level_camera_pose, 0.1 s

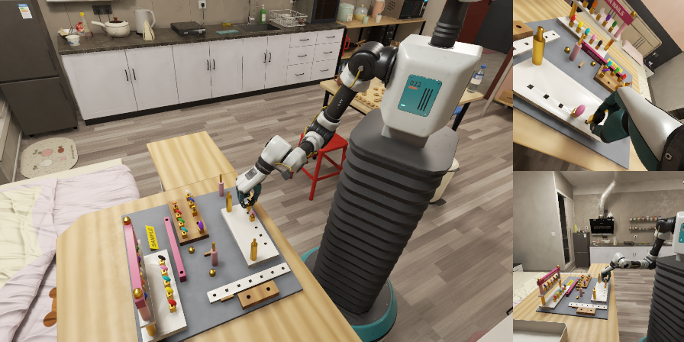R 3 731 740, 0 100 -1, -91 -1 -42, 4, tips 15 33 124, 16 59 126, 7 45 63, -10 43 56, -22 41 51. Base. Camera 801, 3 62 79, 100 -5 0
R501683435500600499409499458004t500500500i500500500m500500500r500500500l500500500 B500500500

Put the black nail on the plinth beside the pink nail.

R501683435499600499409499458000t501513496i502485494r500499500
